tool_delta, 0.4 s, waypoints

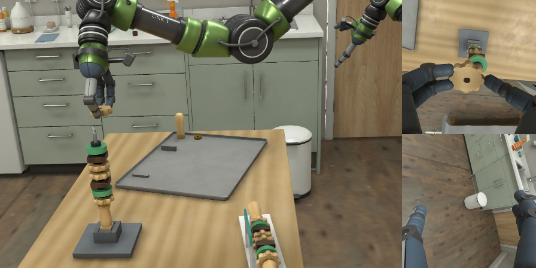R 457 434 1960, -45 54 71, 19 -72 67, 126, tips 0 -75 146, 12 74 147, -12 74 147. L -233 371 1139, 1 100 0, -9 0 -100, 39, tips 0 28 129, 12 -27 130, -12 -27 130. Base. Camera 675, -2 35 94, 100 6 0

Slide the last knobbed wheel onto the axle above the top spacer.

R500500500500500500500t500500500i500500500m500500500 L486523505500499500485t500494498i500504499m500504498 B500500500
